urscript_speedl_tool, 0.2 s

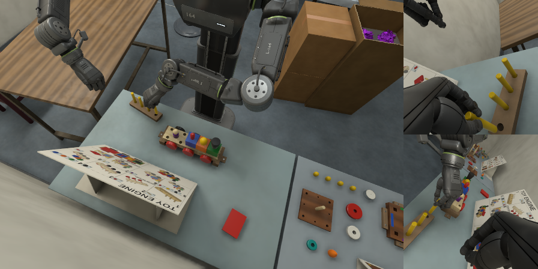R -325 594 486, 0 100 0, 80 0 -61, 0, tips 8 39 102, 18 40 105, 6 37 57, -8 34 51, -18 33 46. L -155 697 494, 0 100 0, 92 0 39, 4, tips 13 -29 104, 20 -44 105, 5 -48 105, -8 -34 51, -18 -34 45. Base. Camera 801, 5 89 46, 100 -6 0

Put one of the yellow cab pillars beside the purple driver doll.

speedl(in_tool([0.000, 0.000, 0.000, 0.00, 0.00, 0.00]), a=5) # right
rq_move(255) # right
set_thumb([0.000, 0.000, 0.000]) # right
set_index([0.000, 0.000, 0.000]) # right
set_middle([0.000, 0.000, 0.000]) # right
set_ring([0.000, 0.000, 0.000]) # right
set_little([0.000, 0.000, 0.000]) # right
speedl(in_tool([-0.122, 0.042, -0.072, 0.04, -0.01, 0.00]), a=5) # left
rq_move(255) # left
set_thumb([0.000, 0.000, 0.000]) # left
set_index([0.000, 0.000, 0.000]) # left
set_middle([0.000, 0.000, 0.000]) # left
set_ring([0.000, 0.000, 0.000]) # left
set_little([0.000, 0.000, 0.000]) # left
set_base([0.000, 0.000, 0.00])
